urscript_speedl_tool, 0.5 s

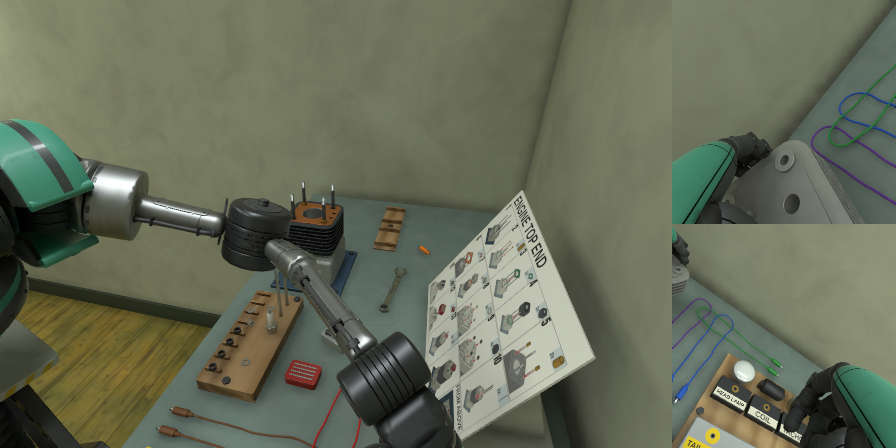R -189 307 -44, -1 100 0, 94 1 -35, 10, tips 18 29 106, 18 65 108, 7 43 74, -10 40 66, -22 39 59. L 115 473 152, 0 100 0, -82 0 57, 96, tips 15 12 122, 21 -117 116, 4 -117 120, -12 -117 115, -28 -109 99. Base. Camera 582, -1 49 87, 100 1 0

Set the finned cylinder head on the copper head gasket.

speedl(in_tool([0.000, 0.000, 0.000, 0.00, 0.00, 0.00]), a=5) # right
rq_move(231) # right
set_thumb([0.000, 0.000, 0.000]) # right
set_index([0.000, 0.000, 0.000]) # right
set_middle([0.000, 0.000, 0.000]) # right
set_ring([0.000, 0.000, 0.000]) # right
set_little([0.000, 0.000, 0.000]) # right
speedl(in_tool([0.024, 0.074, -0.068, 0.01, 0.01, 0.49]), a=5) # left
rq_move(0) # left
set_thumb([0.002, 0.002, 0.000]) # left
set_index([0.000, 0.000, 0.000]) # left
set_middle([-0.001, 0.003, 0.000]) # left
set_ring([-0.002, 0.002, 0.000]) # left
set_little([0.000, 0.000, 0.000]) # left
set_base([0.000, 0.000, 0.000])
